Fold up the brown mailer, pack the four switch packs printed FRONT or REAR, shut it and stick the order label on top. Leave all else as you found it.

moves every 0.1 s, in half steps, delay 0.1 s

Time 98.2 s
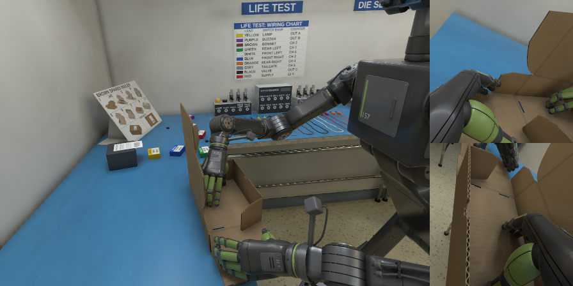C522 R499613421498600498475498403096t515487623i521606624m503610625r487607622l473602603e560583489 L513605360475543587596500527096t515512623i521394624m505393625r487394622l472396602e619580302

Rm499499501 L430498513
Rt500501500 L449500558
Rm499498502 L488500575
Rt499502500m499497502 L528498568
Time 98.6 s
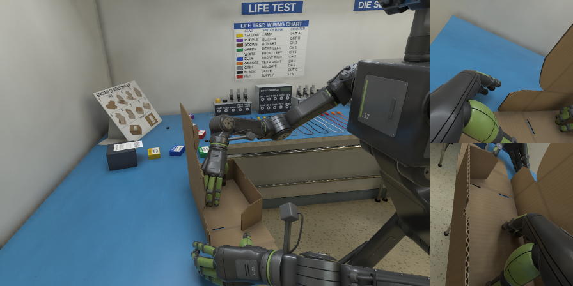C522 R499613421498600498475497403096t516487623i521606624m503610625r487607622l473602603e560583489 L500606363476542587596500526096t515512623i521394624m505393625r487394622l472396602e608584308

L550498560m499501501
Rm499496502 L549500564
Rt499503501m499495502 L527498574
Rt499503501m500494502 L497500583501500498500
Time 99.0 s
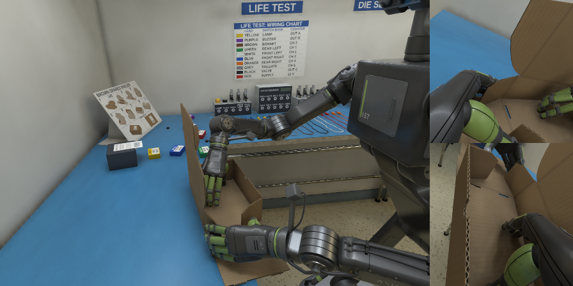C522 R499613421498600498475497403096t515487622i521606624m503610625r487607622l473602603e560583489 L508605374476542587596500527096t515512623i521393624m504394625r487394622l472396602e612585307

Rt499504501 L478500590
Rt500504501m501494502 L471500598i502503501
Rt500504501 L474498578
Rt500504501m501493503 L487498539t501501500i501500500
